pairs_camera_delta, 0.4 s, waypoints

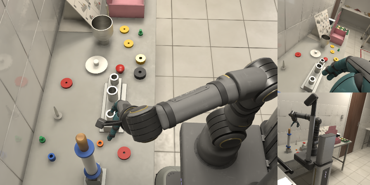R -70 82 889, -43 54 72, 10 -77 64, 75, tips 12 -5 104, 18 83 106, 4 83 105. Base. Camera 1214, 0 -54 -84

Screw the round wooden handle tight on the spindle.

position x=+27 y=-6 z=-2 rotation rx=-0.7 ry=-5.0 rz=+3.5 grip=+1 thumb thumb_x=+0 thumb_y=+0 thumb_z=+0 index index_x=+0 index_y=+0 index_z=+0 middle middle_x=+0 middle_y=-1 middle_z=+0 | base forward=+0 left=+0 turn_left=+0.0
